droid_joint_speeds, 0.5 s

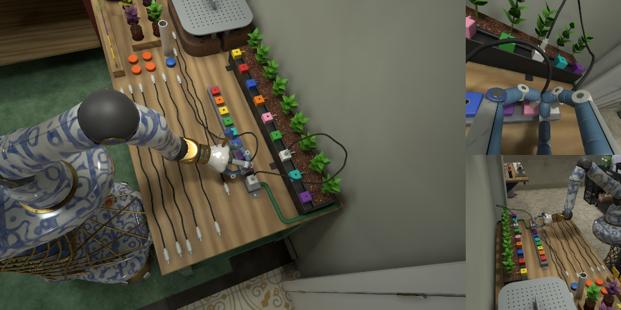R joints 22 47 19 124 18 -62 72, 635 -114 78, 87 -33 -37, -35 -94 1, 3, tips 0 -14 133, 4 3 134, -7 7 132. Torso joints 505. Base. Camera 379 -404 929, 23 36 -90, 93 -35 9

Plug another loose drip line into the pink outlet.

[0.00, -0.05, 0.01, 0.02, 0.02, 0.02, 0.00, 1.00, 0.000, -0.003, 0.002, 0.004, 0.004, 0.004, -0.004, 0.002, 0.004, 0.000, 0.000, 0.000, 0.000]
